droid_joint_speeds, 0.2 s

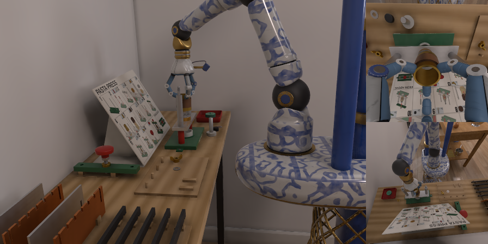R joints 24 16 -9 101 6 65 -93, 432 -211 972, 1 6 -100, 53 85 6, 42, tips 0 -29 134, 26 14 134, -24 14 133. Torso joints 461. Base. Camera 207 1108 1273, 17 -94 -29, -99 -16 -5

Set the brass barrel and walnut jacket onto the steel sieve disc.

[-0.10, 0.01, -0.01, 0.07, -0.16, -0.12, 0.15, 0.81, 0.000, 0.000, 0.000, 0.000, 0.000, 0.000, 0.000, 0.000, 0.000, 0.000, 0.000, 0.000, 0.00]
